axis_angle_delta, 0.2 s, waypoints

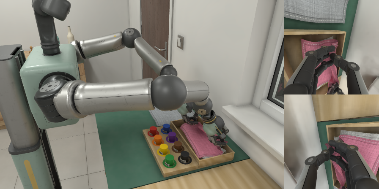R 716 -225 74, 50 0 -86, -86 -1 -50, 0, tips 0 -2 143, 23 1 144, 0 14 149, -23 -1 143. L 678 -40 72, 51 -1 -86, 86 -1 51, 0, tips 0 4 142, 23 0 143, 0 -13 148, -23 0 143. Base. Camera 175 -890 721, 23 86 -46, 96 -27 -2

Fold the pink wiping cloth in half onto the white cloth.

right position: -0.9 -0.1 0.0; rotation: 0.16 -0.78 -0.61 0.5; thumb: 0.0 1.0 -0.5; index: 0.0 0.0 0.0; middle: 0.0 -1.6 -0.6; ring: 0.0 0.0 0.0
left position: -0.3 0.1 -0.1; rotation: 0.03 -0.97 0.25 0.2; thumb: 0.0 -1.0 -0.5; index: 0.0 -0.1 0.0; middle: 0.0 1.3 -0.5; ring: 0.0 0.0 0.0
base: 0.0 0.0 0.0
